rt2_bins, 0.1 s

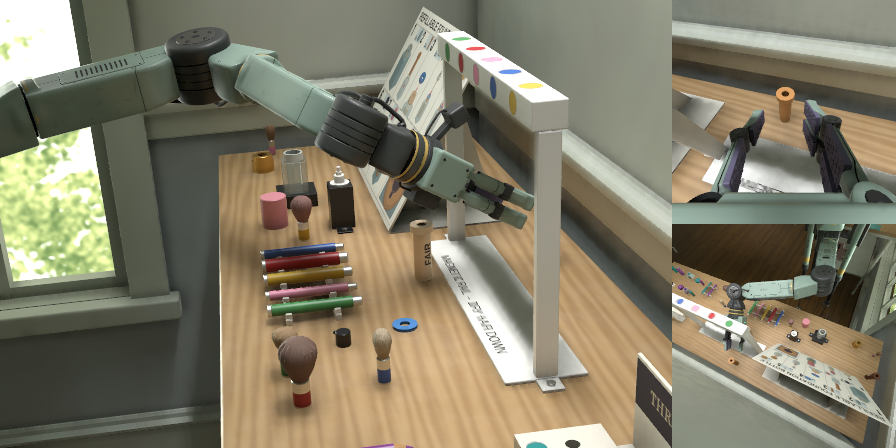R 960 -131 94, 80 28 -53, 33 -94 0, 50. Camera 705 -1260 517, 3 93 -36, 100 -6 -7

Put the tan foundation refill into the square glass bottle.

0 129 129 128 128 128 128 148
